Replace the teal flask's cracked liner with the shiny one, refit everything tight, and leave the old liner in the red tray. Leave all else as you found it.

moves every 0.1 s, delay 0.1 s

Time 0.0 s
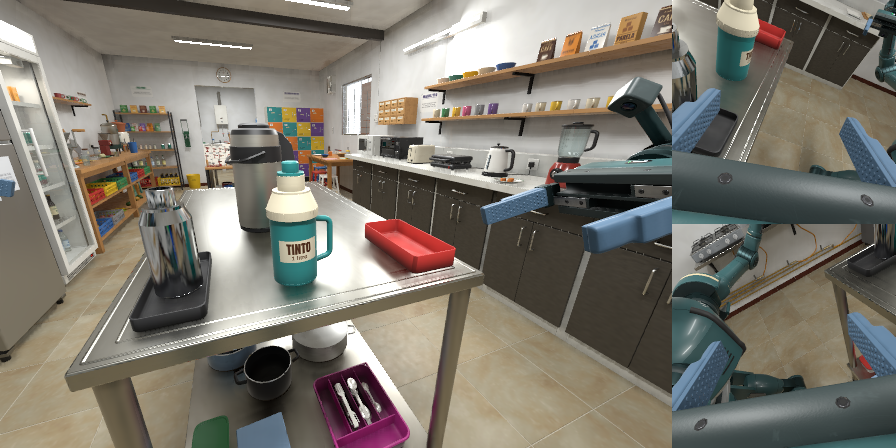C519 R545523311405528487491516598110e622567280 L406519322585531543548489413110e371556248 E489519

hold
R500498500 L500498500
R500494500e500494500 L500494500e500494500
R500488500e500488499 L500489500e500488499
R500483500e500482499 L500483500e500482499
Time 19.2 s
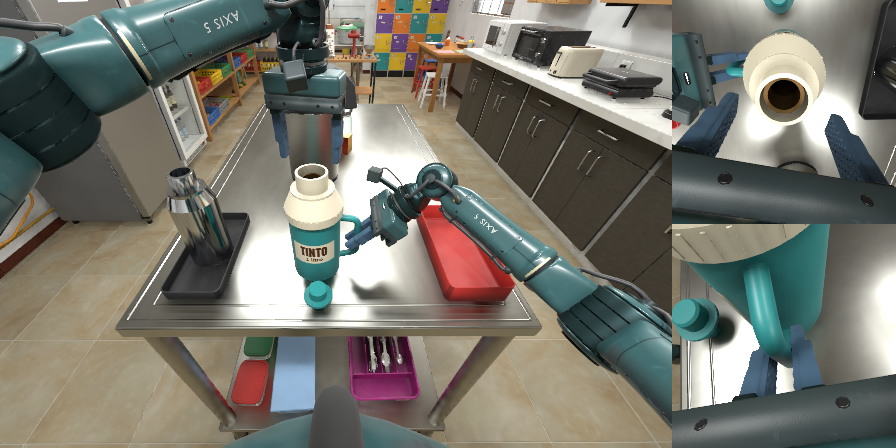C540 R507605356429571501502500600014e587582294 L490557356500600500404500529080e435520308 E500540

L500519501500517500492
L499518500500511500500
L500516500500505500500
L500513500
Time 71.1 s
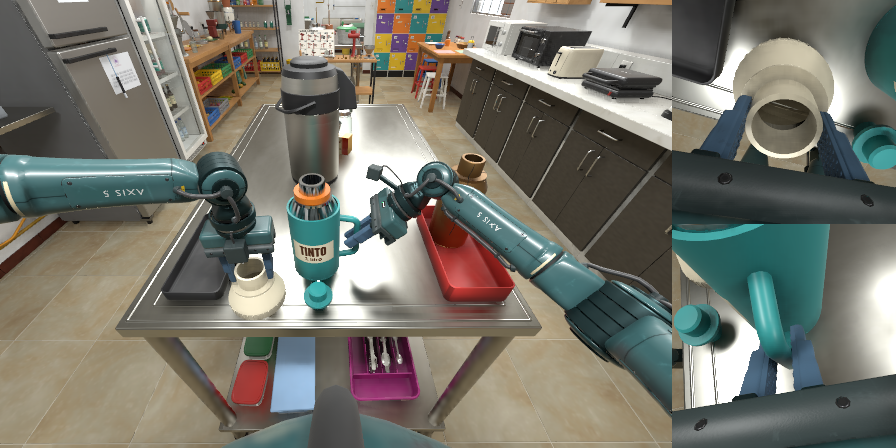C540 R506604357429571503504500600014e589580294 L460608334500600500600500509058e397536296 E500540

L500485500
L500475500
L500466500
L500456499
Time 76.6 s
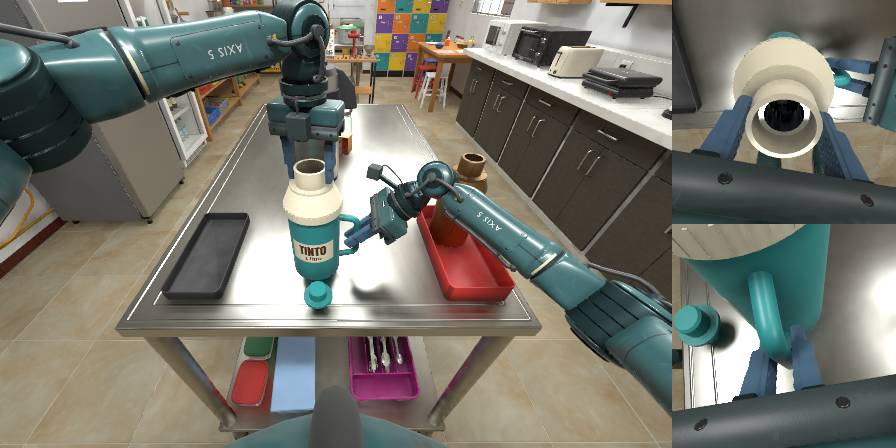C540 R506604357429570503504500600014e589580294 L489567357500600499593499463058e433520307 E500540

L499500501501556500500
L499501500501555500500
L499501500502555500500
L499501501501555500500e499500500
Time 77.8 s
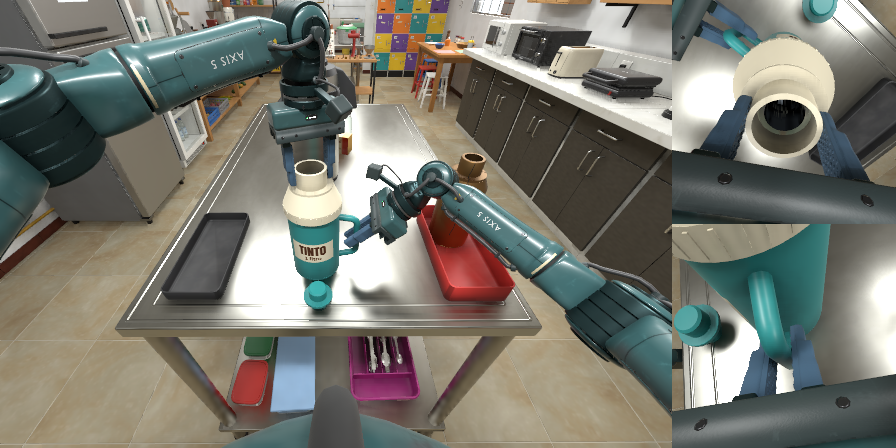C540 R506604357429571503504500600014e589580294 L489567357500600499404500471058e433524309 E500540

L500501501501553500500
L500501500501544500500
L500501500501532500500
L499501500500517500500
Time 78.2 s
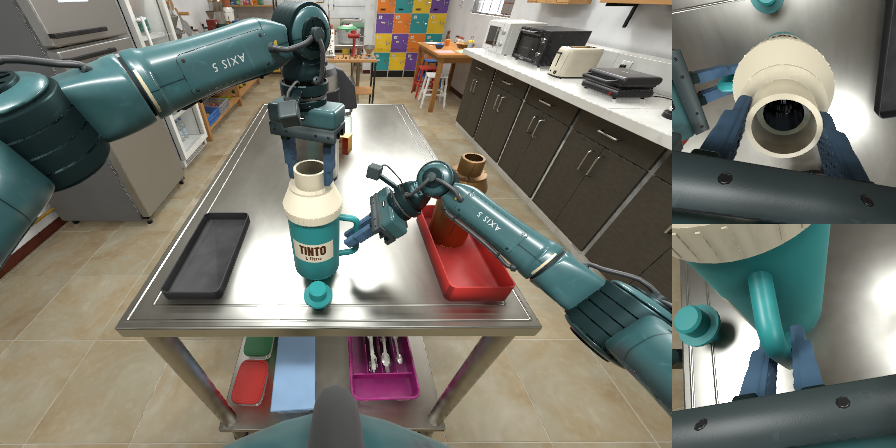C540 R506604357429571503504500600014e589580294 L489567357500600500410500544058e433526309 E500540

hold
hold
L500500500
hold
hold
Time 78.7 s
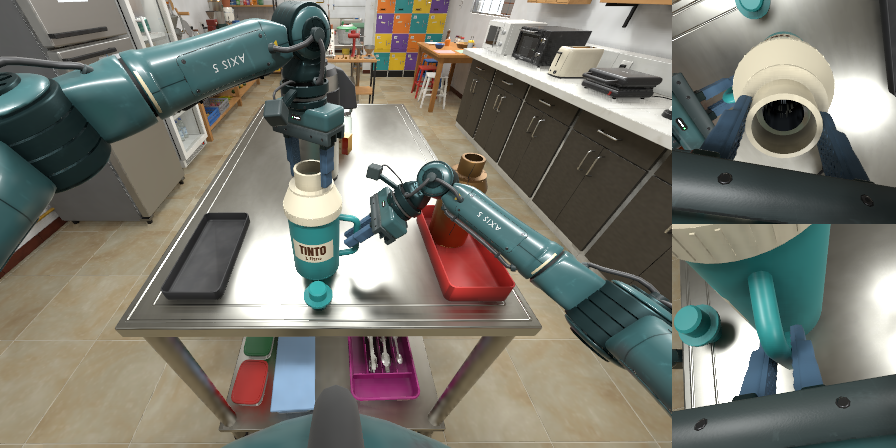C540 R506604357429570503505500600014e589580294 L489567357500600500418500557058e433526309 E500540

hold
L500500500500500500500
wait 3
L500500500500500500511
hold
hold
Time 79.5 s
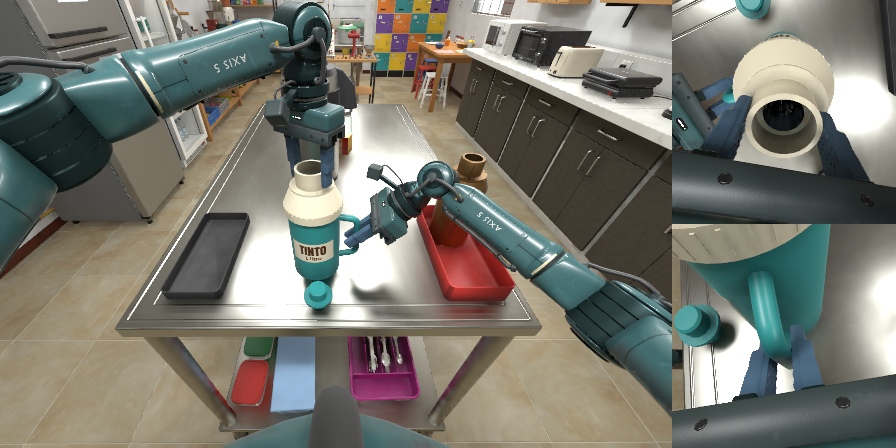C540 R506604357429570503505500600014e589580294 L489567357499600500418500558062e434526309 E500540

L500500500
hold
L500500500500493499500
L500500500500481499500
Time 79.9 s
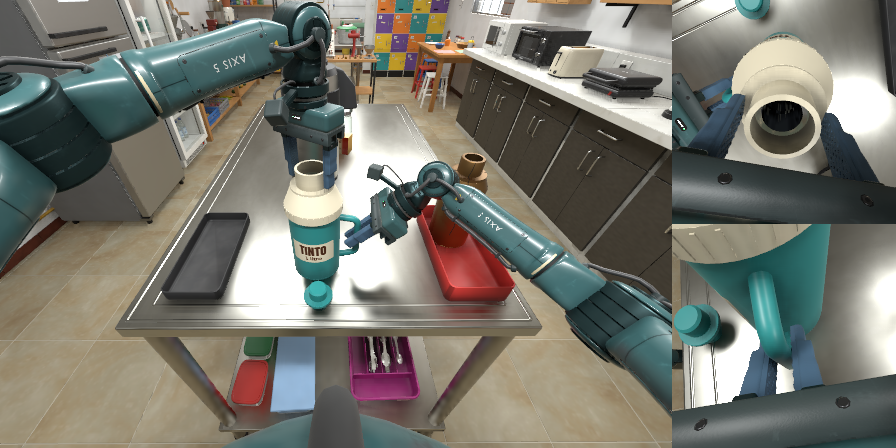C540 R506604357429570503504500600014e589580294 L489567357500600500418500557069e434526309 E500540

L499501500500467499500
L499501500500454500500
L500500500500446500500
L501500500500444500500
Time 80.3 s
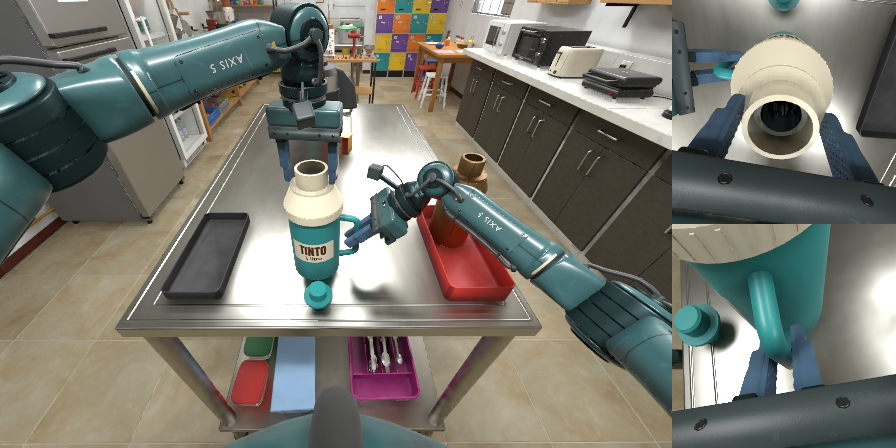C540 R506604357429570503504500600014e589580294 L489568357500600500400500505069e433526309 E500540

L500500500500444499500
L500500501500444499500
L500500501499444499500
L500500500499444499500
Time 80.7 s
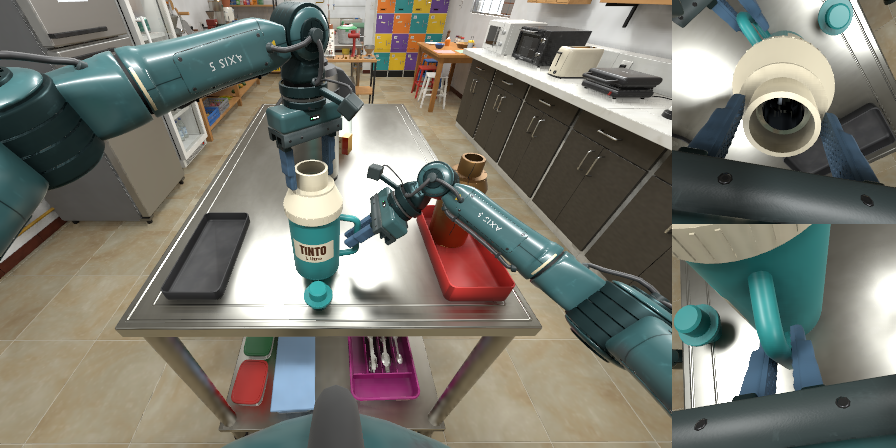C540 R506604357429570503504500600014e589580294 L489567357500600500429500429069e433525309 E500540

L500500499500444500500
L500500500500445500500
L500500500500444500500
L500500500500444499500
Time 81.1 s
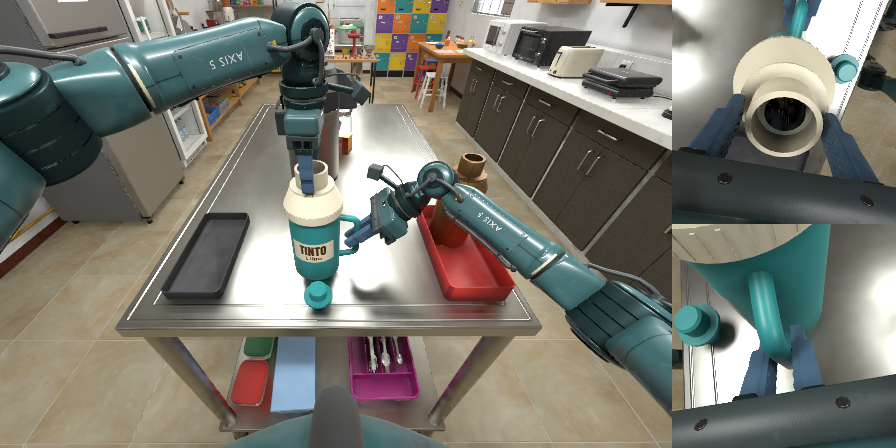C540 R506604357429570503504500600014e589580294 L489568357500600500505500400069e433524308 E500540

L500500500500444499500e499493498
L500500501499444499500
L500500500499444500500
L500500500500444500500
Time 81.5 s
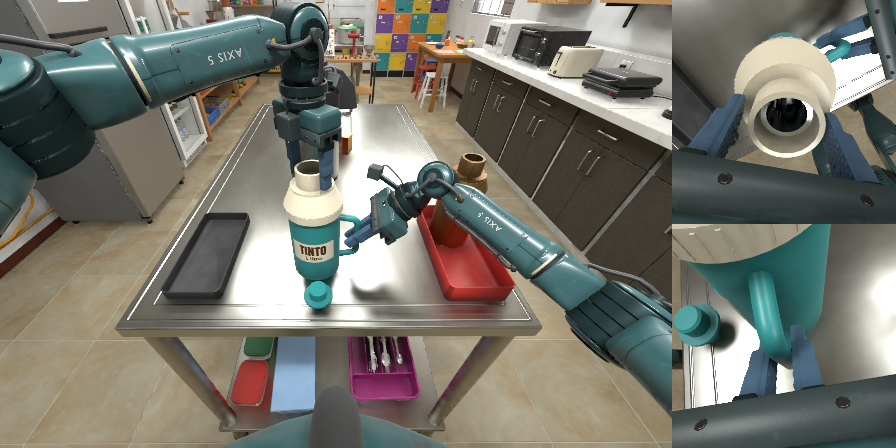C540 R506604357429570503504500600014e589580294 L489568357500600500577499437069e433522308 E500540

L500500500500444500500
L500500500500444499500
L500500500500444499500
L500500500500444500500
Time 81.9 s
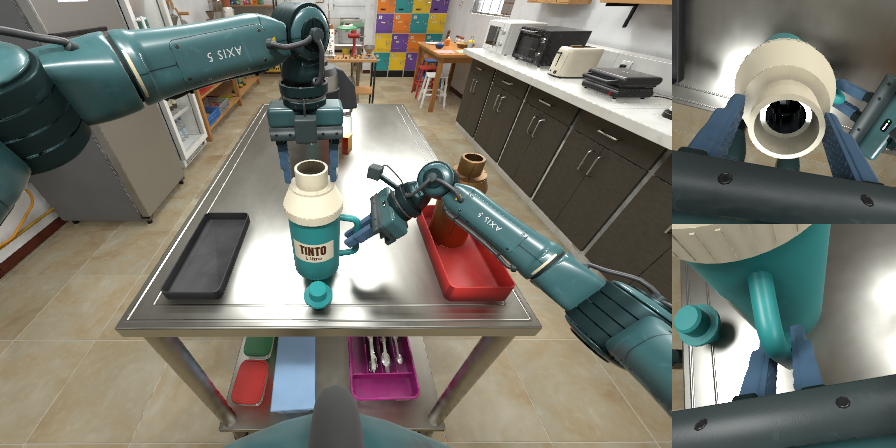C540 R506604357429570503504500600014e589580294 L489568357500600500599500515069e433520307 E500540

L500500500499444500500
L501500500499444499500
L500500500500444499500
L500500500500444500500
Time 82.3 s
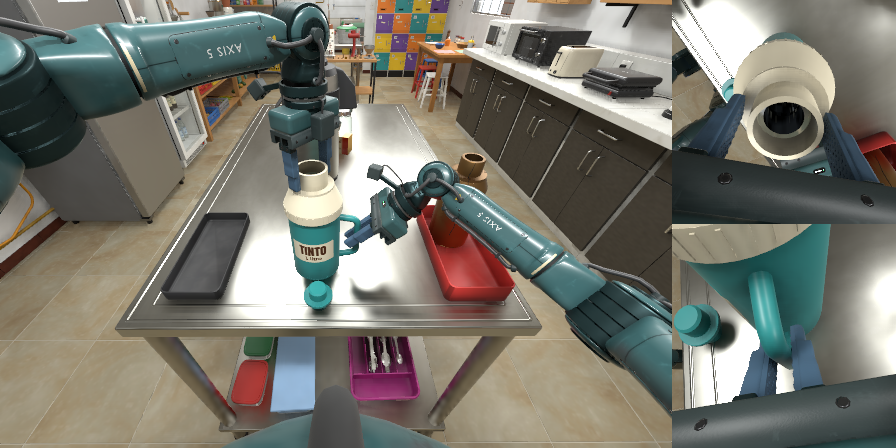C540 R506604357429570503504500600014e589580294 L489568357500600500555500584069e433518307 E500540

L500500500500451500500
L500500500500463499478e502493499
L500500500500477499500
hold
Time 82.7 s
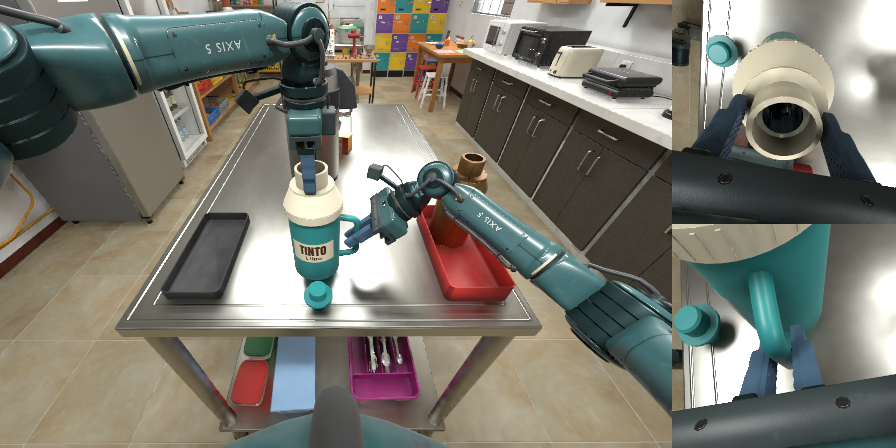C540 R506604357429570503504500600014e589580294 L489568357500600500493500600061e433516306 E500540

hold
hold
L500500500500507500500
L500500500500519500500
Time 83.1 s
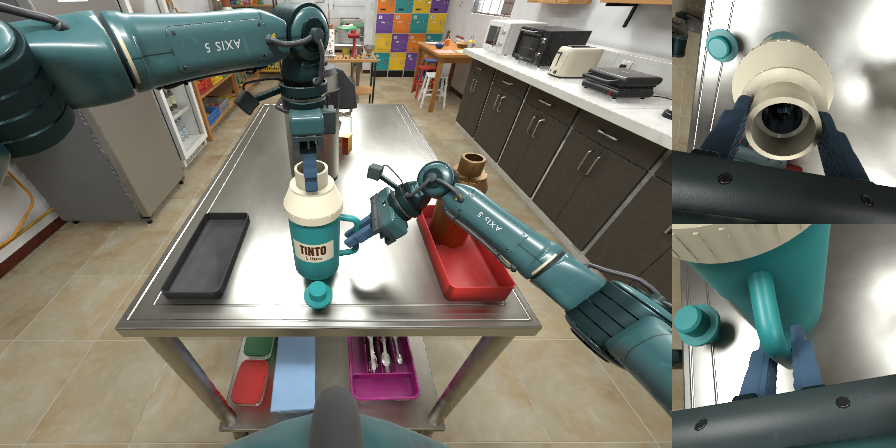C540 R506604357429570503504500600014e589580294 L489568357500600500490500600058e433515306 E500540

L500500500500533501500
L500500500500546501500
L500500500500554501500
L500500499500556501500
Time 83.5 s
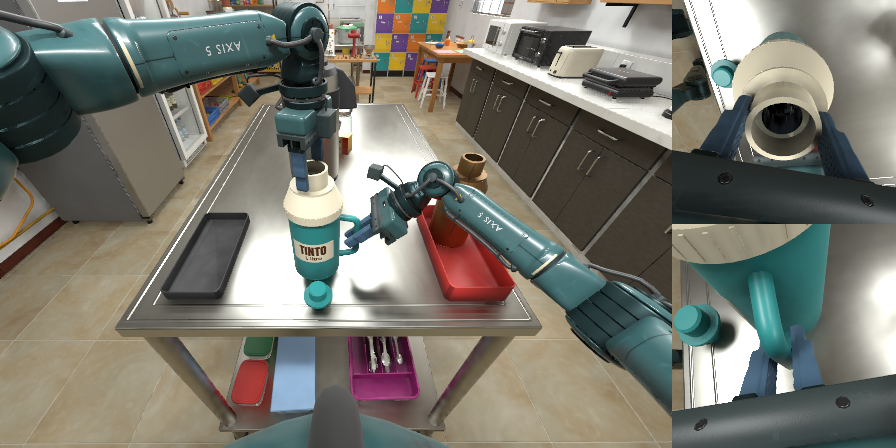C540 R506604356429570503504500600014e589580294 L489568357501600500544500590058e433517306 E500540

L500500499501556501500
L499500499501556501500
L499501500501556501500
L499501500501556501500
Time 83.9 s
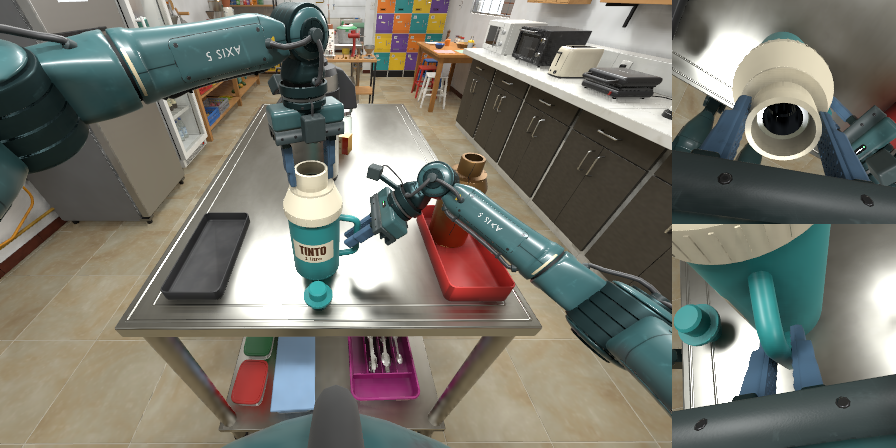C540 R506604356429570503504499600014e589580294 L489568357501600500596499528058e433520307 E500540

R501501501 L499501500501556501500
L499501500501556501500
L499501500501556501500
L499501500501556501500
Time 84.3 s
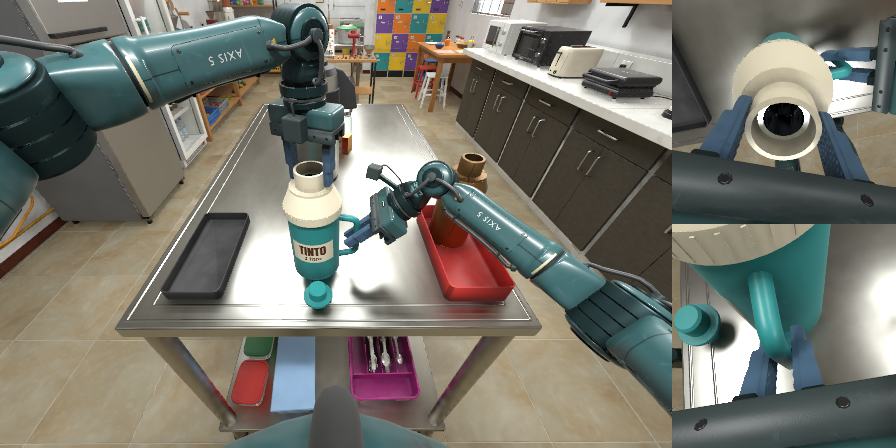C540 R506604357429571503504499600014e589580294 L489568357501600499585499448058e433522308 E500540

L498501501501557501500
L498501501501556501500
L498501501502556501500
L498501501502556500500
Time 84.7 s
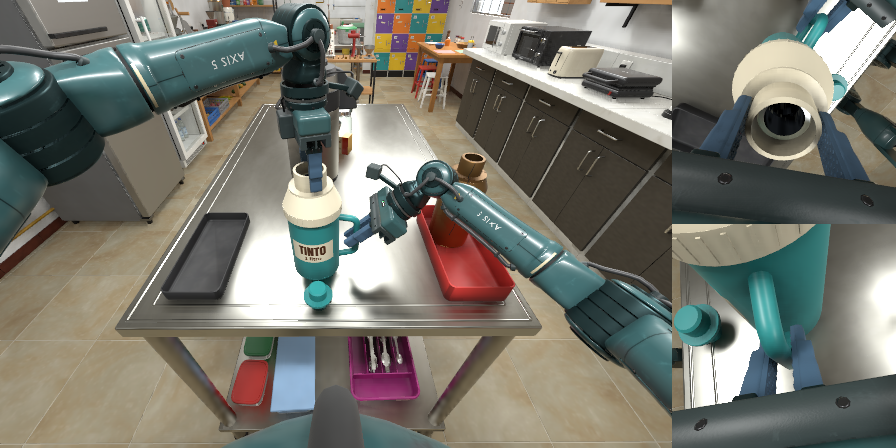C540 R506604357429571503504500600014e589580295 L490568357500600499518499402058e433524309 E500540

L498501501502556500500
L498501502502556500500
L498501502502556500500e499499501
L499501502502555500500
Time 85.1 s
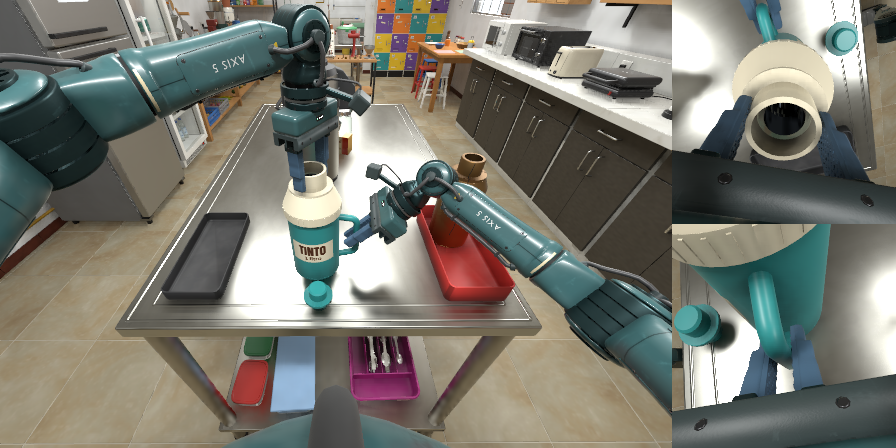C540 R506604357430571503504500600014e588579295 L489568356500600499439499421058e433525309 E500540

L499501502502555500500
L499501502501556500500
L499501502501557499500
L499501502501556499500
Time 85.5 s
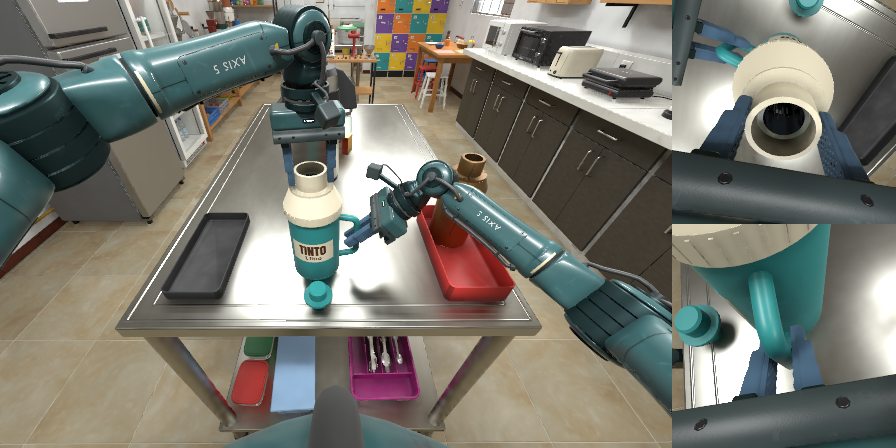C540 R506604357429571503504500600014e588580295 L489568356499600499400499492058e433526309 E500540

L499501502501549499500
L500501501501537499500
L500501501501523499500
hold
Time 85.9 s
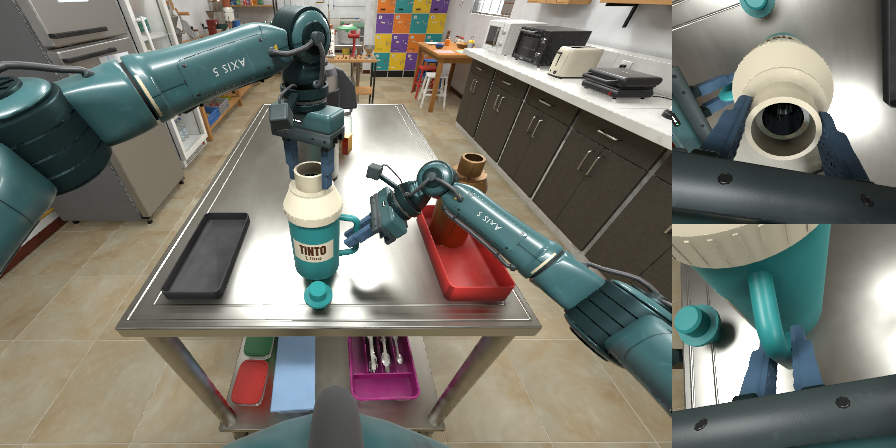C540 R506604357429570503504500600014e589580295 L489568356499600500416499554058e433527309 E500540

L500501501500502499500
hold
L500501501500500499511
hold
hold
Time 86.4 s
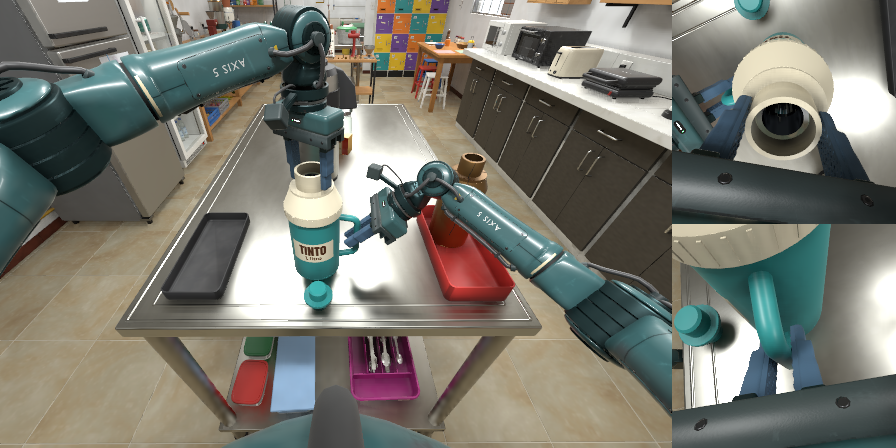C540 R506604357429570503504500600014e589580295 L489568357499600500418500558061e433527309 E500540

hold
hold
L500500500500493500500
L500500500500482500500
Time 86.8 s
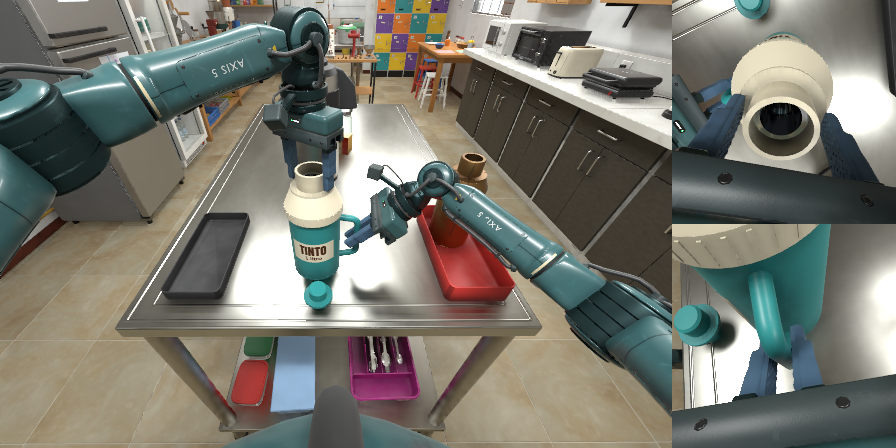C540 R506604357429570503504500600014e589580294 L489569357500600500418500558069e433527309 E500540

L500499500500467500500
L500500500500453499500
L501500501500446499500
L500500501499444500500
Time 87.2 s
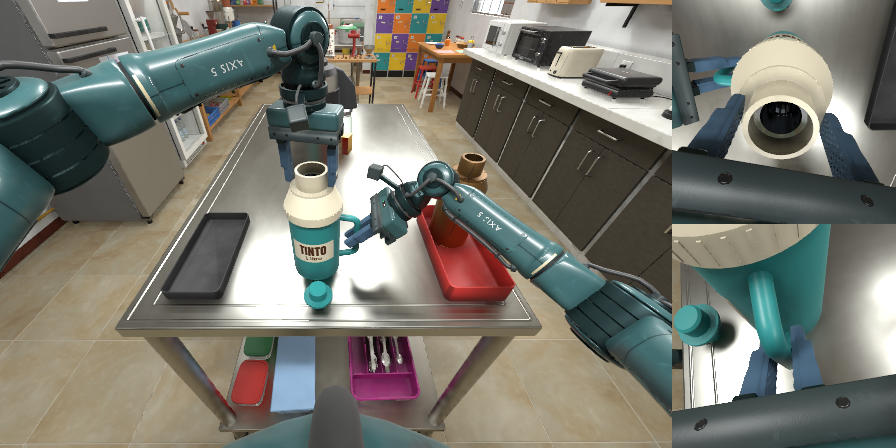C540 R506604357429570503504500600014e589580294 L489568357500600500401500515069e432527309 E500540

L501500500499444500500
L500500500500444499500
L500500500500444499500e498493498
L500500500500444500500
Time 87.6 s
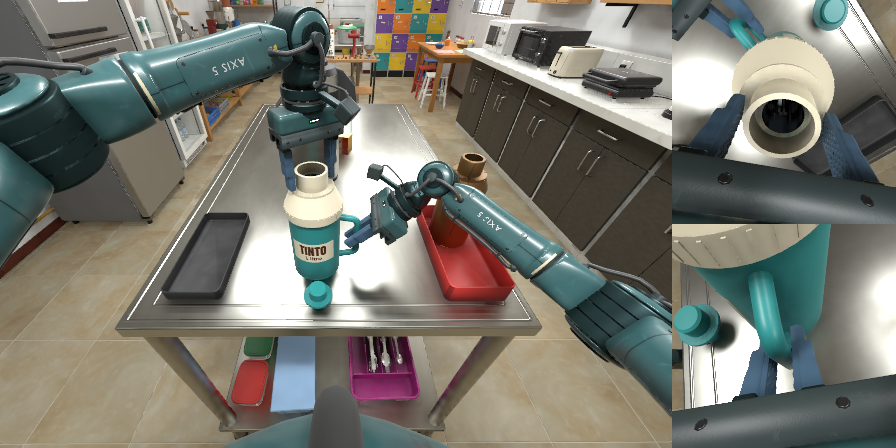C540 R506604357429570503504500600014e589580294 L489568357500600500422500437069e433526309 E500540

L500500500500444500500
L500500500500444499500
L500500500500444499500
L500500500499444499500
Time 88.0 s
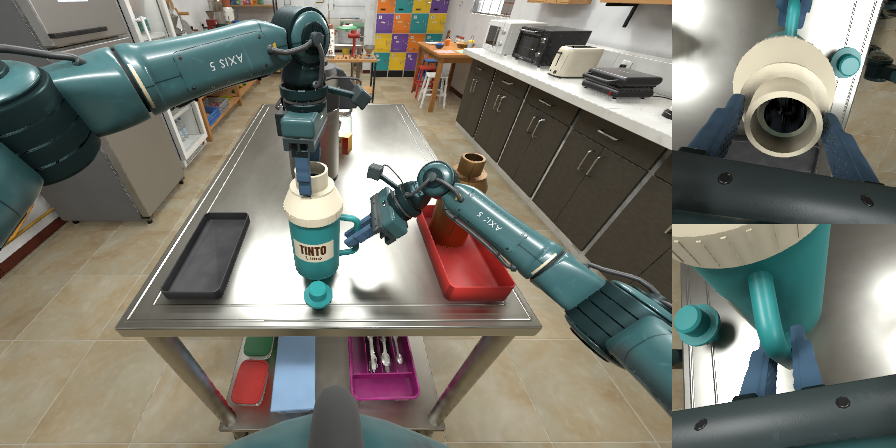C540 R506604357429570503504500600014e589580294 L489568357500600500494500400069e432523308 E500540

L500500500499444499500
L500500500500444500500
L500500500500444500500
L501500500500444499500
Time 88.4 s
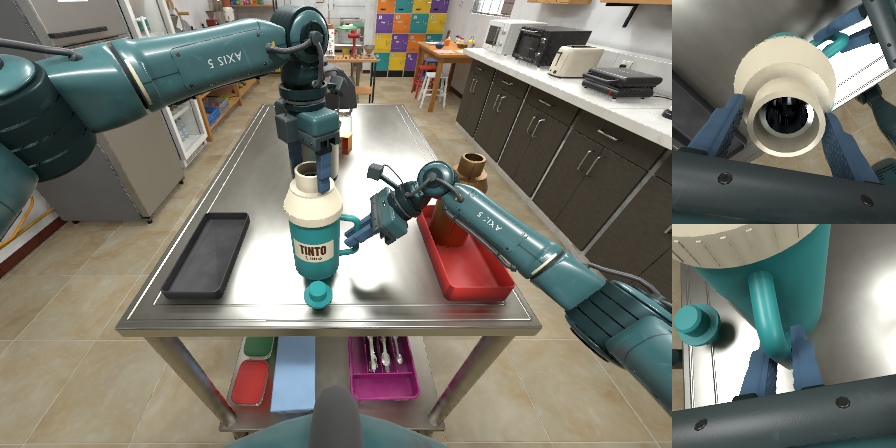C540 R506604357429570503504500600014e589580294 L489568357500600500570500429069e432522308 E500540

L500500501500444499500
L500500501499444500500
L500500500499444500500
L500500500500444500500
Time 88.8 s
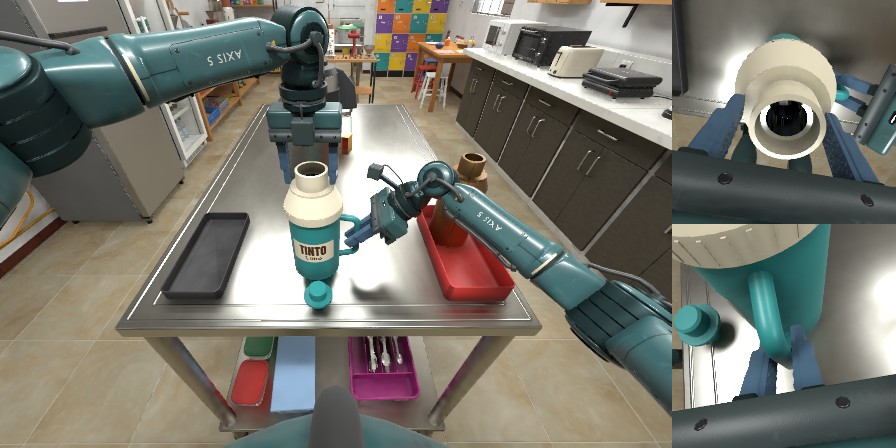C540 R506604357429570503504500600014e589580294 L489568357500600500600500505069e433521308 E500540

L500500500500444499500
L500500500500444499500
L500500500499444499500
L500500500499444500500
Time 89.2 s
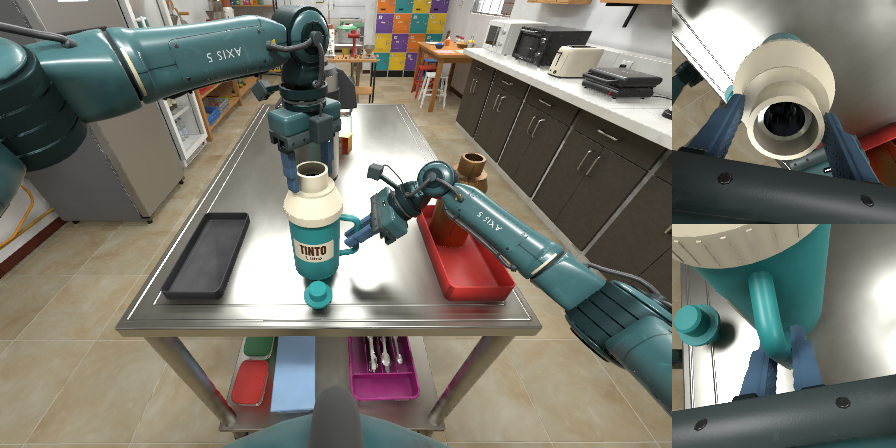C540 R506604357429570503504500600014e589580294 L489568357500600500564499577069e433519307 E500540

L500500500499451500500e503492498
L500500500500462500478
L501500500500477500500
L501500500500491500500
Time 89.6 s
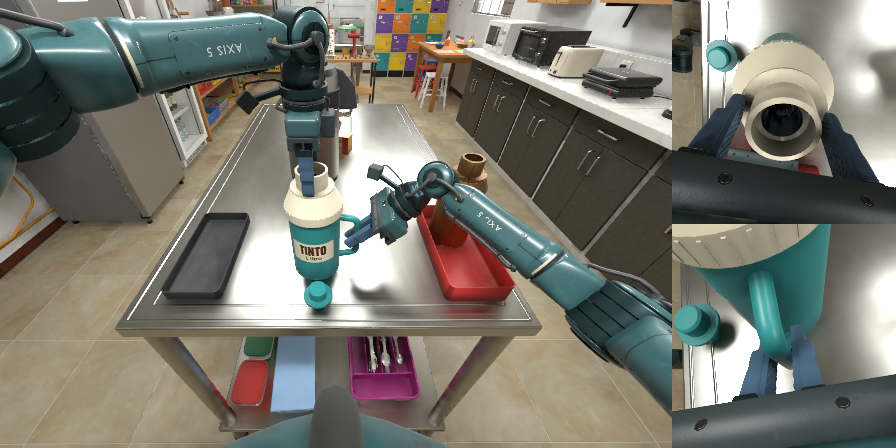C540 R506604357429570503504500600014e589580294 L489568357500600500497500600067e433516306 E500540

L500500500
hold
L500500500500508500500
L500500500500520500500
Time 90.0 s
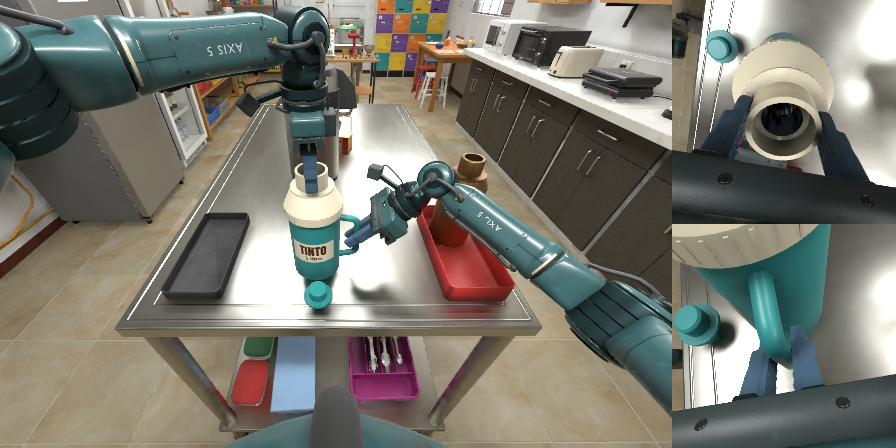C540 R506604357429570503504500600014e589580294 L489568357500600500489500599058e434516306 E500540

L500500500500535500500
L500500500500549500500
L500501500500557500500
L500501499501560501500
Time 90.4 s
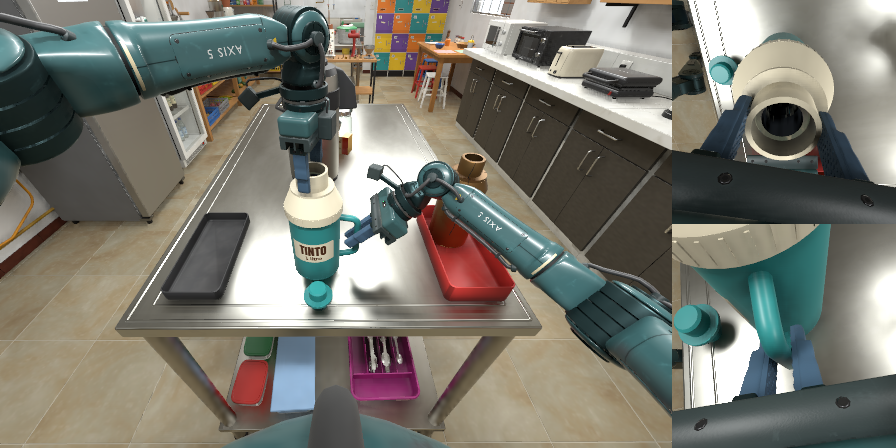C540 R506604357429570503504500600014e589580294 L489568357500600500537500593058e433518307 E500540

L500501499501560501500
L499501499500560501500
L499501500500560501500
L499501500500560501500
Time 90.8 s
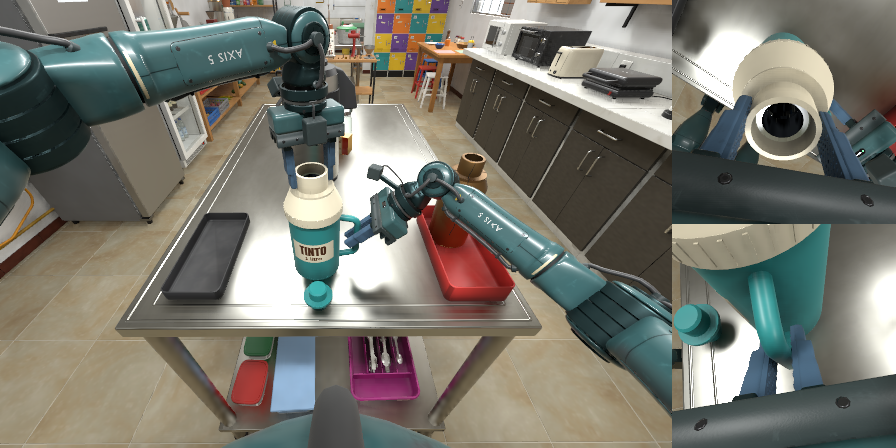C540 R506604357429570503504499600014e589580294 L489569357501600500595499530058e433520308 E500540

L499501500501559501500
L499501500501559501500
L498501500501560501500
L498501500501560501500
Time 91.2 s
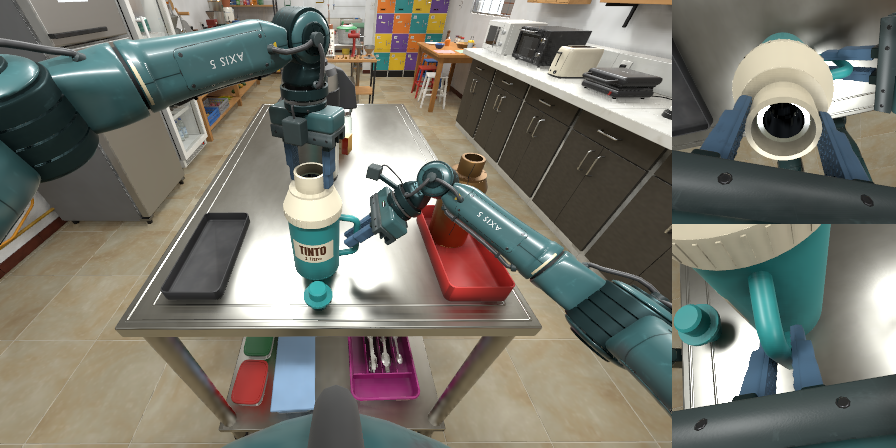C540 R506604357429571503504499600014e589580294 L490569357501600499583499445058e433523308 E500540

L498501500501559501500
L498501501501560501500
L498501501501560500500
L498501501501559500500
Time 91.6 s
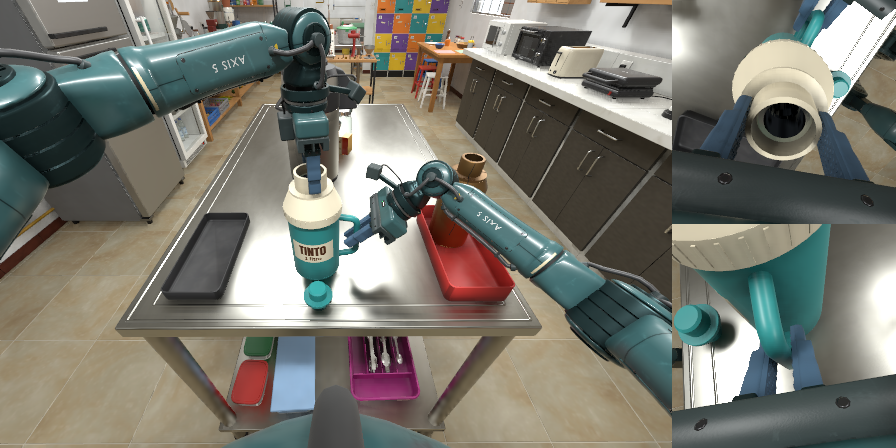C540 R506604357429571503504500600014e589580295 L490569357500600499509499400058e433525309 E500540

L498501501502559500500
L498501501502559500500e497499500
L498501502501550500500
L498501502501534500500
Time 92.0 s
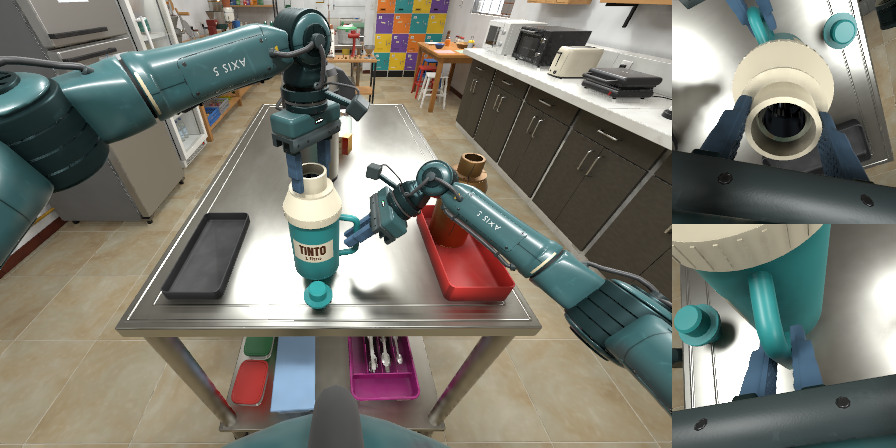C540 R506604357430571503504500600014e589579295 L489569356500600499429499430058e433526309 E500540

L499501502501523499500
L499501502501519499500
L499501502501519499500
L499501502501519499500
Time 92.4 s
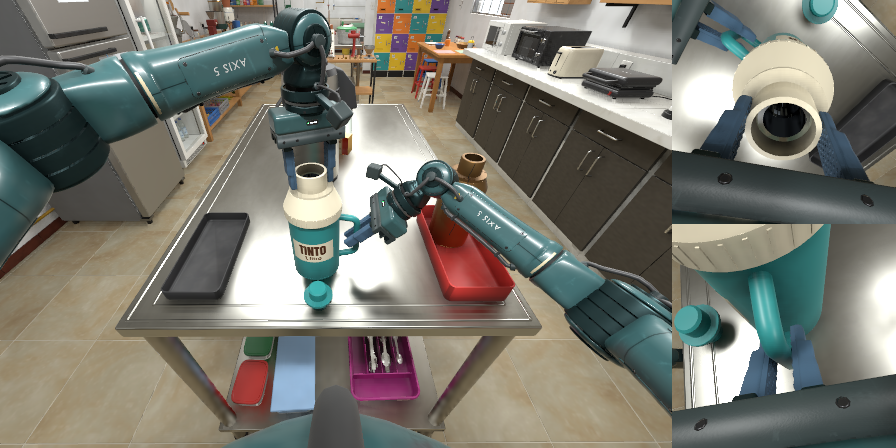C540 R506604357429571503504500600014e589579295 L489569356500600499406499465058e433526309 E500540

L499501502501519499500
L499501502501520499500
L499501501501521499500
L499501501501521499500
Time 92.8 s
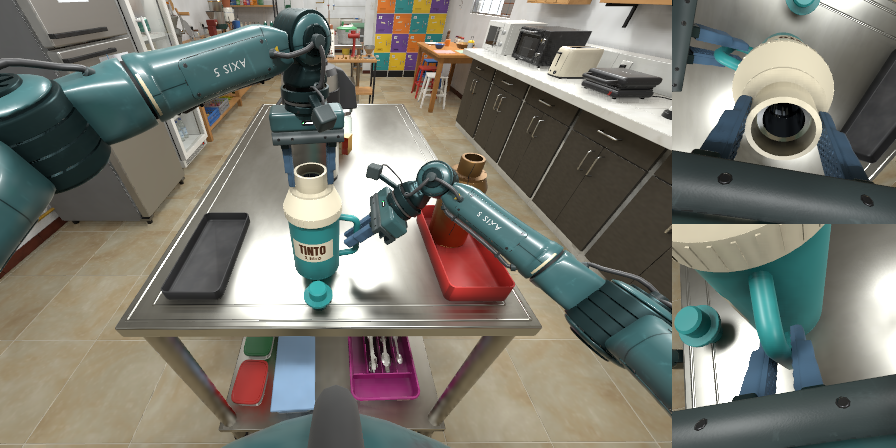C540 R506604357429571503505500600014e589580295 L489569357500600499400499491058e433526309 E500540

L499501501501517500500
L499501501500513500500
L499501501500510500500
L499501501500509500500
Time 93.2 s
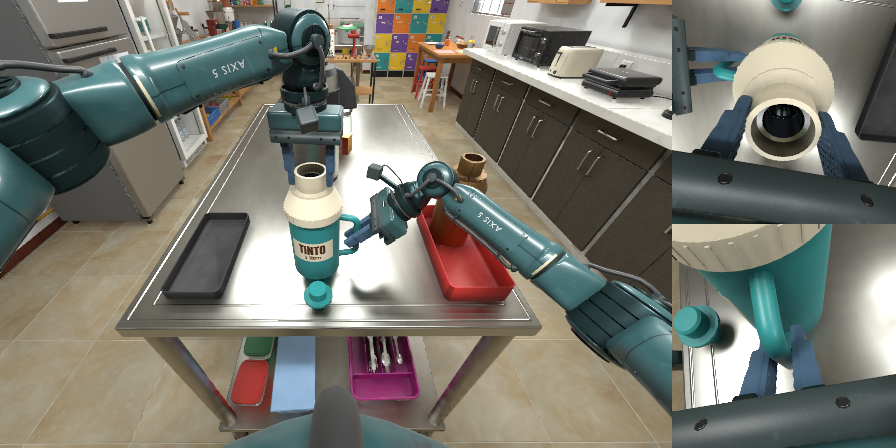C540 R506604357429570504506500600014e589580294 L489569357500600500401500514057e433527309 E500540

L500501500500509500500
R500500500500500500500 L500500500500498500500
hold
hold
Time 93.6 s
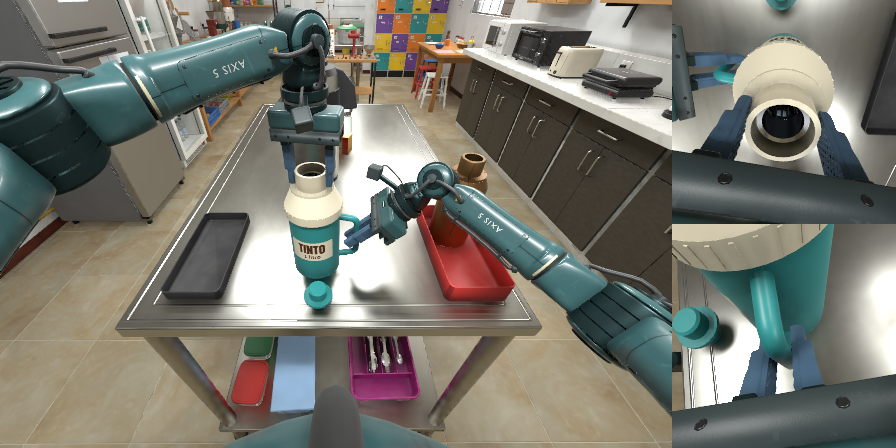C540 R506604357429571505507500600014e589580294 L489569357500600500402500519057e433527309 E500540

L499500501
hold
L499500501500498500515
hold
L500500500
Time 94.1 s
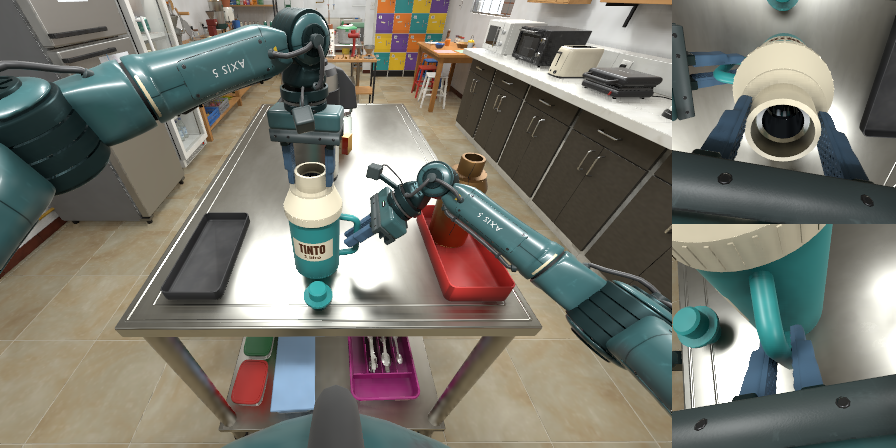C540 R506604357429571504506500600014e589580294 L489569357500600500402500517060e433527309 E500540

hold
L501498499500498500500
L500494500500495500500
L500486500500489500500
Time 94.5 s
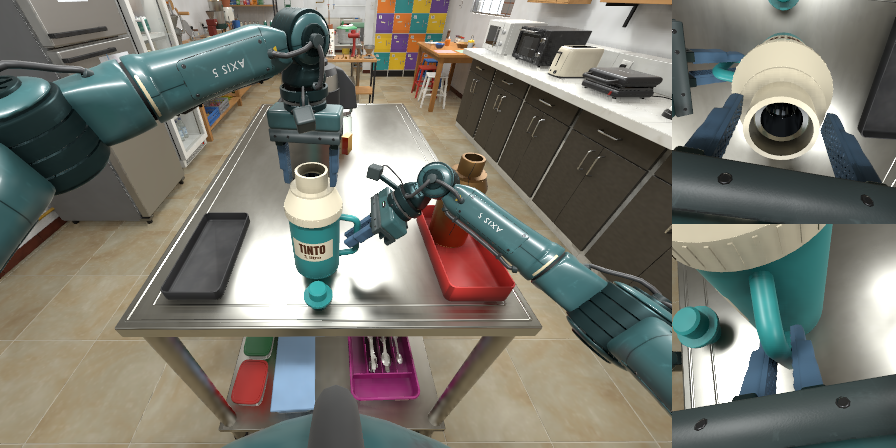C540 R506604357429571505506500600014e589580294 L489569357500600500401500515072e433526309 E500540

L500476499500480500500
L500474494499472499488
L500480484497466497500
L500488474496461495500
